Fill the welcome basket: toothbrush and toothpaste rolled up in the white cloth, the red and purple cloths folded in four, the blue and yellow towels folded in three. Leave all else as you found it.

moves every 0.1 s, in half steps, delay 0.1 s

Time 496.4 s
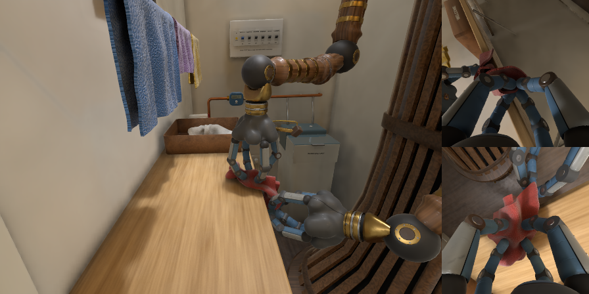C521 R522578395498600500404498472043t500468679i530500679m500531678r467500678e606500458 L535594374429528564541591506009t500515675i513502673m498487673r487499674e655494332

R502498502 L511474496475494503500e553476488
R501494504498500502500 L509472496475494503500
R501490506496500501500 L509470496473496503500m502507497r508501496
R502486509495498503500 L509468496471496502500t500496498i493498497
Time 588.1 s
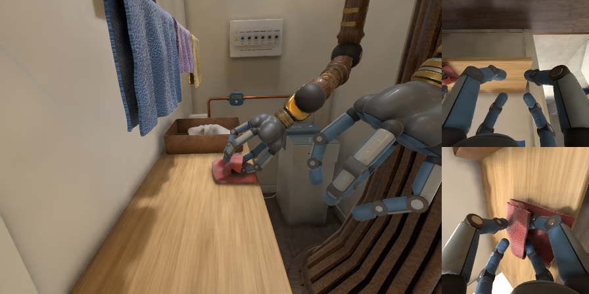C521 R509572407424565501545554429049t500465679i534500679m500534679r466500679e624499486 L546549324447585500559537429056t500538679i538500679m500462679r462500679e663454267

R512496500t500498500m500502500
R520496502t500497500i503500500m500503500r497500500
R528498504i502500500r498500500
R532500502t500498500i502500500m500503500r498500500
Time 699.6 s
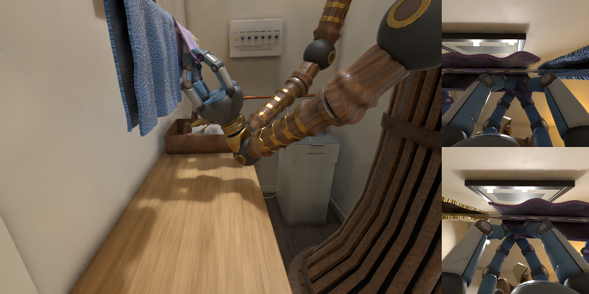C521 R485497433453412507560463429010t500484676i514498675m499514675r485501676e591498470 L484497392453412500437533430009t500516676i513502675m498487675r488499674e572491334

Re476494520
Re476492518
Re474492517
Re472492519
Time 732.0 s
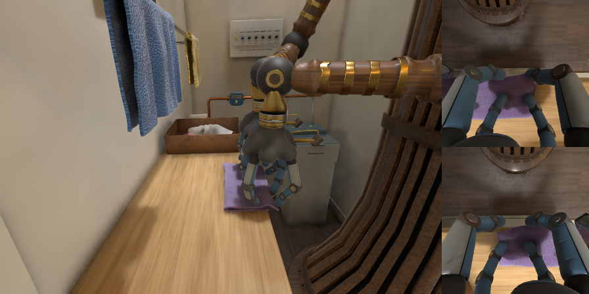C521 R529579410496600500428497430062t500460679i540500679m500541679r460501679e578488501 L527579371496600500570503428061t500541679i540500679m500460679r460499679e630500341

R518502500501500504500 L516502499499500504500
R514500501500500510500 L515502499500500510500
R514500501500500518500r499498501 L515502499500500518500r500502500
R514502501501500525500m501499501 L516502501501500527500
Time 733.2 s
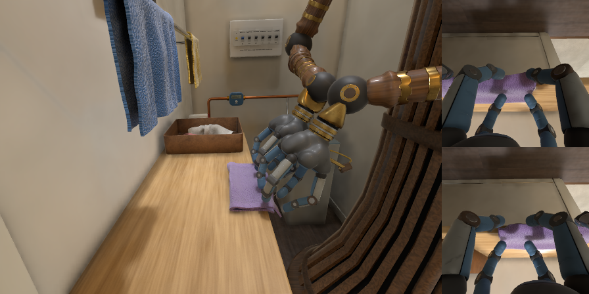C521 R535580410444583500441460430065t500458679i542500679m500542679r458500679e584488507 L534580370445584500558538428064t500542679i542500679m500458679r459500679e663490331

R513506498501500525500t500499500i501500500e481500484 L516506501501500527500t500501500
R511508498500500520500r499500500e444488474 L514506501502500523500i501500500r499500500
R510508500500500518500t500499500i501500500m500501500r499500500e425482467 L510506500500500520500t500501500i501500500m500499500r499500500
R506508501501500516500e425482458 L508508500500500518500
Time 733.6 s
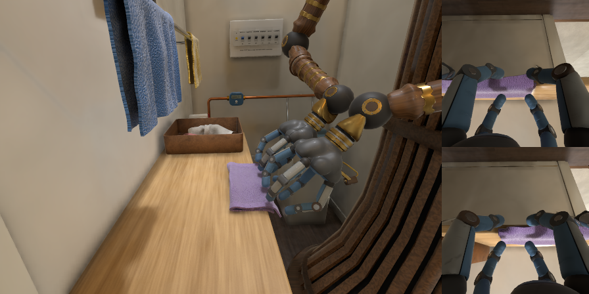C521 R537582410431572501448451430067t500457679i543500679m500543679r457500679e574486502 L536581370431573500551548429067t500543679i543500679m500457679r457500679e671486335

R502508498501500515500e438486455 L506510499501500516500
R498510500500500512500e455490458 L504510501502500513500
R498510500500500510500e476496469 L500510500500500510500
R496510501500500508500e494502480 L494512501500500510500
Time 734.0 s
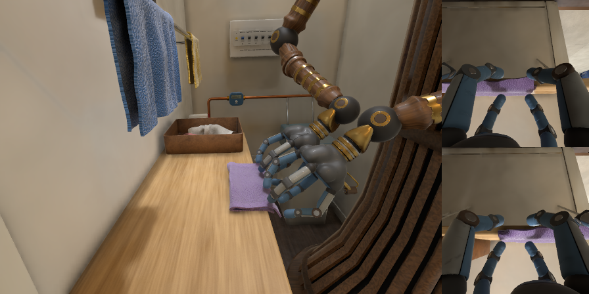C521 R536584410423564501454446430068t500457679i544500679m500544679r456500679e564483494 L535584371424565501545554429068t500544679i544500679m500456679r456500679e674485342

R492510500501500506500 L492510500500500508500
R490510500501500506500 L490508500499500506500
R485506501 L486506499499500504500
R480502500500500502500 L480502500
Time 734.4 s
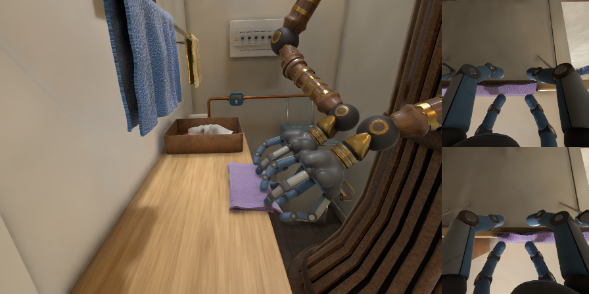C521 R532586410421561501456444430068t500457679i544500679m500544679r457500679e565484492 L532586371421561500543555429068t500544679i544500679m500456679r456500679e673486349

R476500499500500502500 L476498499502500502500
R476498499500500502500 L476500499
R482498500 L482500500500500502500
hold
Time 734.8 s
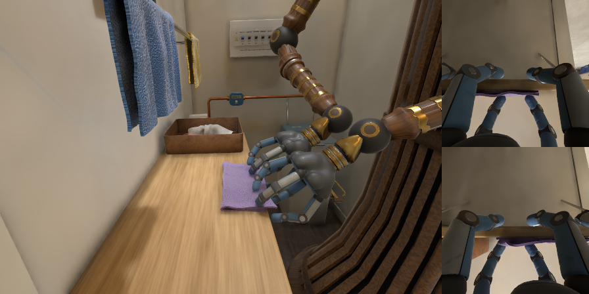C521 R528586410420560501456444430068t500457679i544500679m500544679r456500679e563484492 L527586371420560501542556429068t500544679i544500679m500456679r456500679e669488349

hold
hold
R496498499t500498500i501500500m500501500r498500500 L500500500t500502500i501500500m500498500r498500500
R490498500t500497500i503500500m500502500r497500501 L498500500t500503500i503500500m500497500r497500500
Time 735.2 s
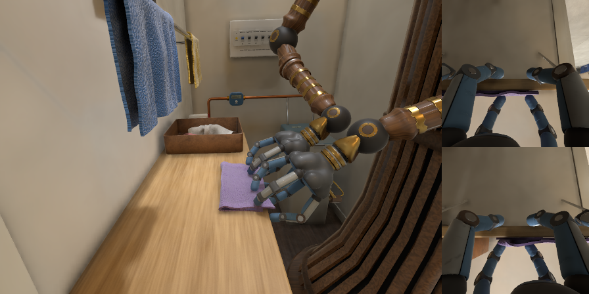C521 R527585410420560501457444430069t500455679i544500679m500544679r456500679e563484492 L527586371420560500542556429069t500545679i544500679m500456679r455500679e669488349

R486500499m500503500r497500500 L496498499
R486500499t500498500 L496498499t500502500i503500500m500497500r497500500
R490498500t500498500i502500500m500502500r498500500 L496500499t500502500
R492498500 L498500500
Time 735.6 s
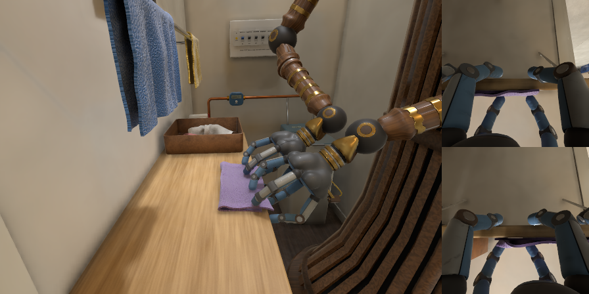C521 R524585410420560501456444430074t500453679i547500679m500547679r453500679e562483492 L526586371420560500542556429075t500547679i547500679m500453679r453500679e668488348

R496502499m500501500 L500502500
R500506500 L502506500
R504508501 L502508500
R504506501 L504506501
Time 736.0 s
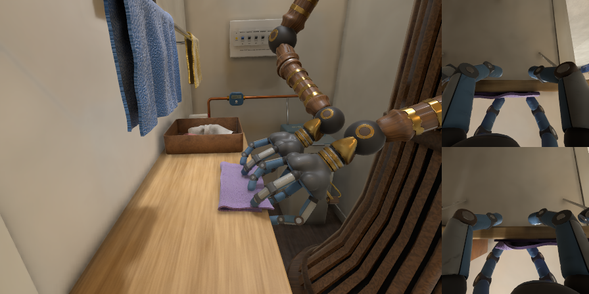C521 R524587410420560501457443430077t500452679i548500679m499548679r452501679e563483492 L526587371420560500542556429076t500548679i548500679m499452679r452500679e667489349

R506504499 L506504499
R510502500 L508504500m501500500
R516500499m502499500 L512502500m502501500r502501500
R520500500r502498500 L516502499
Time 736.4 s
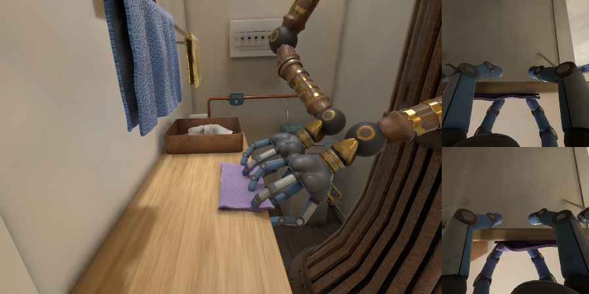C521 R526587410420560501457443430077t500452679i548500679m499549679r451502679e563484492 L527587371420560501542556429077t500548679i548500679m498451679r451499679e668488350

R524500501r502497499 L516502499
R525500499m503498499 L516500499m503502499r503502499
R521502498 L515502499r503503499
R515500499500500500500t500501500i499500500m502498500 L511502498i499500500r503502499
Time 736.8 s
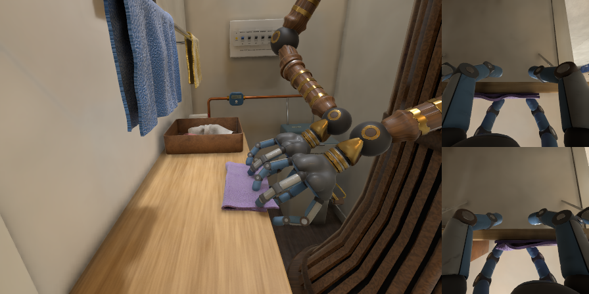C521 R529587410420560501457443430077t500452679i548500679m499548679r452501679e565485491 L530587371420560501542556429077t500548679i548500679m499451679r452499679e670487351

R508496500m502497500r502498500 L506498499t500497499i495500498m501506498r506501498
R504494499t500502500i498500500m501497500r503499500 L502494500t500498500i498500500m501502500r502501500
R502492500t500504499i496500499m501495499r504500499 L498492500t500498500i497500500m500503500r503501500
R500490500t500502500i498500500m500498500r502500500 L496490499t500495499i493500498m500507498r508501498
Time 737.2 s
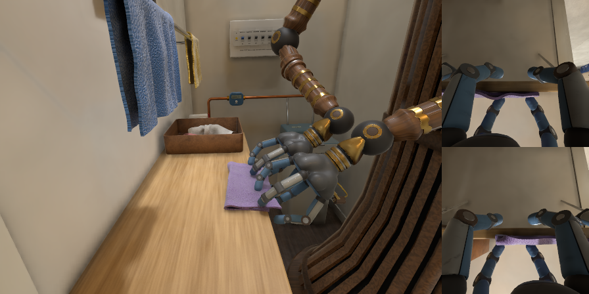C521 R530586410420560501457443430072t500454679i546500679m500546679r454500679e565484492 L530586371420560501542556429073t500546678i545500679m500454678r454499679e671487350

R496494499t500502499i497500499m500497499r503500499 L494494499t500500501i499500500m500500501r500501500
R492498498t500505499i493500498m500493498r507500498 L492498500t500497499i496500499m500504499r505500499
R492500500t500501500i499500500m500499500r500500501 L492500500t500500501i503500501m500499501r498500501
R494500501t500503499i496500499m500495499r504500499 L494500501t500498500i498500500m500503500r503500500
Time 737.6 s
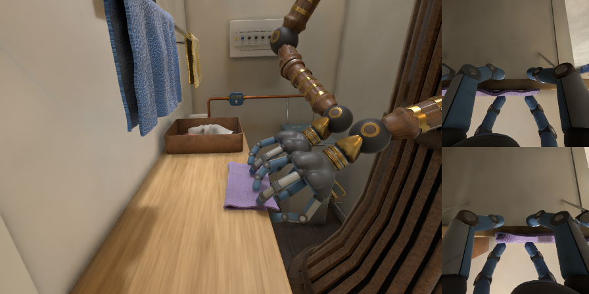C521 R528585410420560501457443430064t500458678i541500678m500542678r457500678e564484492 L528585371420560500542556429067t500543678i542500678m500457678r458500678e670488349

Rt500498501i503500501m500502501r498500501 L498500500t500501501i503500501m500499501r498500501
R500500500m500502501 Li502500501r498500501
Rm500503501 Lt500501500r497500501
Rr498500501
Ri501500501r499500501
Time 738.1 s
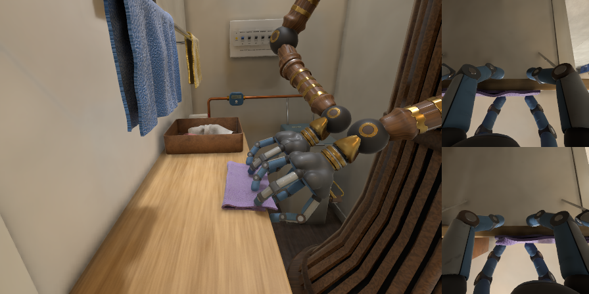C521 R528585410420560501457443430067t500457679i543500678m500543679r456500679e564484492 L527585371420560500542556429068t500544679i543500679m500457679r456500679e669488349

R500502500 L500502500
R500506500t500498500i501500500m500501500r499500500 L500506500t500501500i501500500m500498500
R500506500 L502506500
R500504500t500499500m500501500 L502506500i501500500
Rm500501500
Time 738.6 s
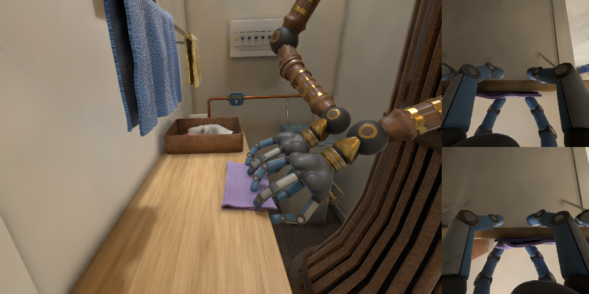C521 R527586410420560501457443430070t500455679i544500679m500544679r455501679e564484492 L527586371420560500542556429070t500545679i544500679m499455679r455499679e669488350

R502502498
R506502499m501501500 L504502499m502500501
R510502500 L508502500
R515500499r501498500 L513502498
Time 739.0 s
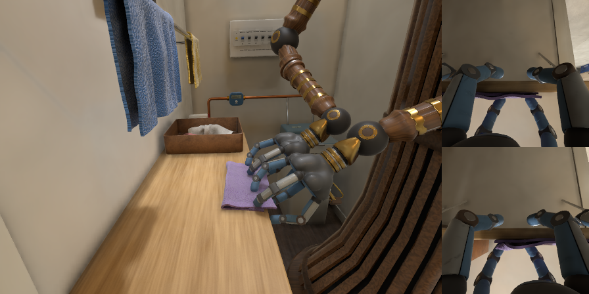C521 R528587410420560501457443430071t500455679i544500679m499546679r454502679e564484492 L528587371420560500542556429071t500545679i544500679m499454679r454499679e669488350

R518500500m503499501r502497500 L516502499r502502499
R518500500 L516502499m503502499
R515500499m503498500r502496499 L514502501r502503499
hold
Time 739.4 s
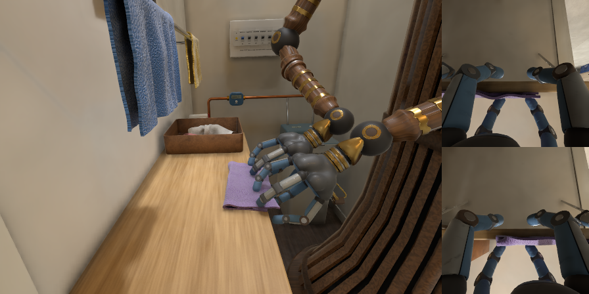C521 R531587410420560501457443430072t500455679i544500679m499546680r454502679e565485492 L530587371420560501542556429071t500545679i544500679m499454679r454499679e671487351

R504500499m503497499r503496499 L504502499i499500500m502503499r502502499
R502498498 L502498498i499500500r502502500
R502494500m504497499r503496500 L502494498i499500500
R498490500 L500492498i501500500r502502500
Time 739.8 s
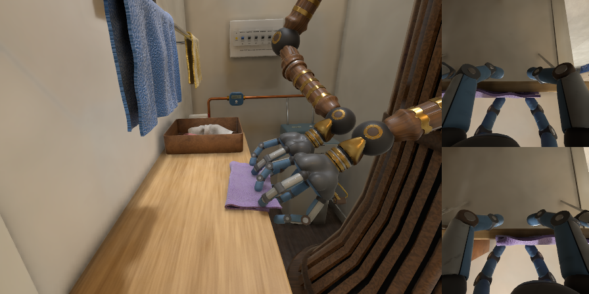C521 R531586410420560501457443430070t500455679i544500679m500545679r455500679e565485492 L530586371420560501542556429070t500545679i544500679m500455679r455500679e671487351

R496490499t500502500i499500500m501498500r502499500 L498492500t500499500i499500500m500502500r502501500
R494494499t500504499i496500499m499495499r504501499 L496494501t500497499i495500499m499504499r504500499
R490498500t500502500i499500500m498500500r500502500 L492498500t500498500i499500500m499501500r501499500
R490502500 L490502500t500498499i497500499m500503499r504499499
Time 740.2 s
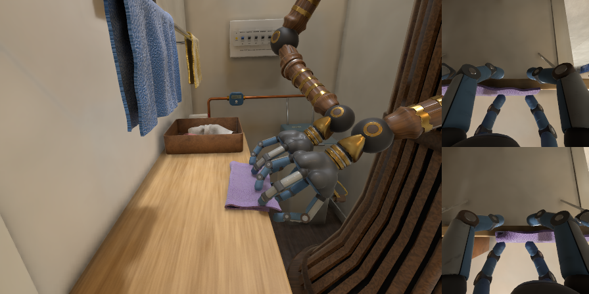C521 R530585410420560501457443430064t500458678i543500678m501541678r459499678e564484492 L529585371420560500542556429066t500543678i541500678m500458678r458501678e671487349

R492502500i500500501 L492502500t500500501i502500501m500499501r499499501
R496500499 L496500499
hold
hold
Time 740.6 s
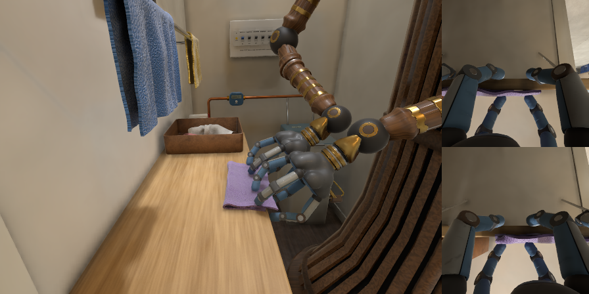C521 R528585410420560501457443430065t500458679i543500679m500543678r458500678e564484492 L527585371420560500542556429066t500543679i543500679m500457679r458500679e669488349

hold
R502500500 L502498500t500497499i497500499m500503499r503500499
R500502500 L502498500500500498500t500494498i492500497m500507497r508500497
R500502500 L502496500t500496500i495500500m500505500r504500500
R500502500 L502494500500500498500t500498499i496500499m500504499r504500499
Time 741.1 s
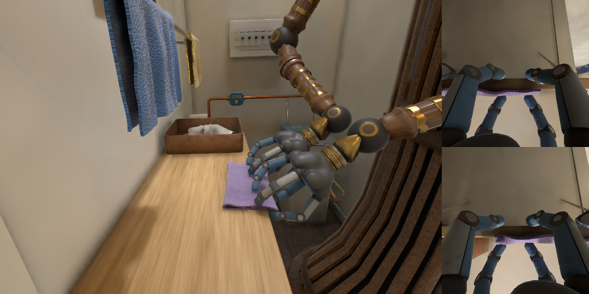C521 R528586410420560501457443430066t500458679i543500679m500543678r457500678e564484492 L527585371421561501542556429058t500539678i538500678m500461678r462500678e669488347

R502504500 L504496499t500500501i501500501m500499501r499500501
L504496499500500498500t500496501i496500501m500503501r503500501
R502502500r500500501 L504494499501502496500t500497501i497500501
R500502500 L502494500t500495500i496500500m500504500r505500500
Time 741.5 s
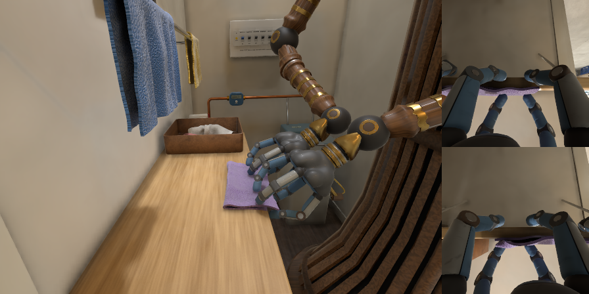C521 R528586410420560501457443430066t500458679i543500679m500543679r457501679e564484492 L528584371422562501543555429054t500536679i536500679m500463679r463500679e669488343

Rm501499501 L502496500t500495500i495500500m500506500r506500500
Rr501498500 L504496501t500495500i495500500r506500500
L504494501498500498500t500495500i495500500m500505500r506500500
Rm501499500 L504494501t500495500i494500500m500506500r506500500
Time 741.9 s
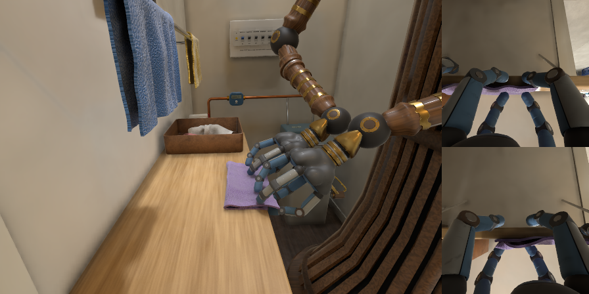C521 R528586410420560501457443430066t500458679i543500679m499543679r456501679e564484492 L528583371423563501544555429042t500530679i530500679m500468679r469500679e669488342

L504496499500500498500t500496500i495500500m500506500r506500500
Lt500497499i496500498m500504498r505500498
L504496499t500492497i489500495m500511495r512500495
Rr502498499 L504496501500500498500t500488494i484500492m500516492r517500491
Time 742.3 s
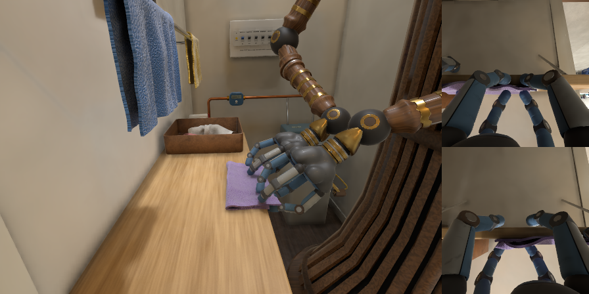C521 R528586410420560501457443430066t500458679i543500679m499543679r456501679e564484492 L529583371423564501544554429031t500525678i524500678m500474678r475500679e670488340

Rm502499499r502497499 L504498501t500489495i485500493m500516493r516500492
L504498501
hold
L504498499498498498500t500495498i493498497
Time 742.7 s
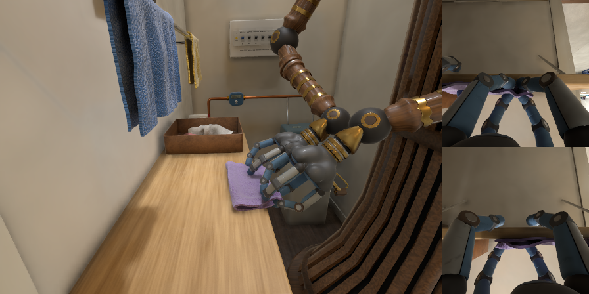C521 R527586410420560501457443430066t500458679i543500679m500543679r457500679e564484492 L529582371424565502545554429012t500516675i514502673m499484674r484499674e670487340

Lr510501496
L504498501500500498500r510501495
Rm501498500 Lt500495497i492498496m501509495r511501495
L504500499500500498500
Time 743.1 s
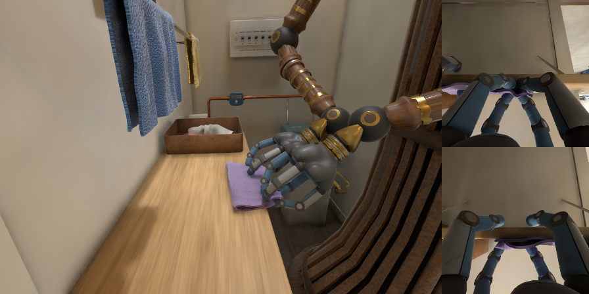C521 R527586410420560501457443430066t500458679i543500679m500543679r457500679e564484492 L530582371425566501546553429012t500516675i514502674m499484675r484499675e670487339

hold
Rr502497500
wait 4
Rr502497499
hold
hold
hold
L504498501
Lt500498499i496498498m501506497r506502497
